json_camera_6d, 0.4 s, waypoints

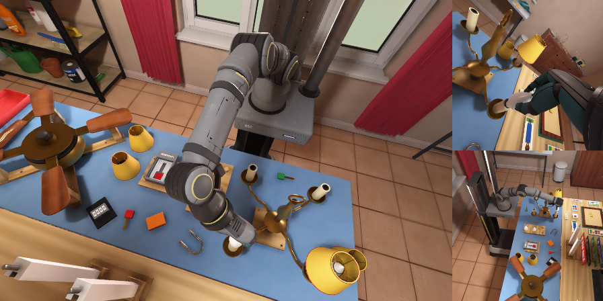R 27 196 475, -6 55 83, 86 45 -24, 14, tips 12 21 105, 12 59 106, 5 36 62. Base. Camera 1511, 6 -55 -83
{"arm": {"position": [0.027, 0.196, 0.475], "rotation": [0.510, -0.700, 0.500, 0.858, 0.454, -0.240], "gripper": 0.014, "thumb": [0.012, 0.021, 0.105], "index": [0.012, 0.059, 0.106], "middle": [0.005, 0.036, 0.062]}, "base": [0.000, 0.000, 0.000]}

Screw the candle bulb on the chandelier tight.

{"arm": {"position": [0.027, 0.196, 0.475], "rotation": [0.902, -0.327, 0.281, 0.428, 0.767, -0.478], "gripper": 0.000, "thumb": [0.013, 0.030, 0.102], "index": [0.013, 0.048, 0.104], "middle": [0.005, 0.036, 0.060]}, "base": [0.000, 0.000, 0.000]}
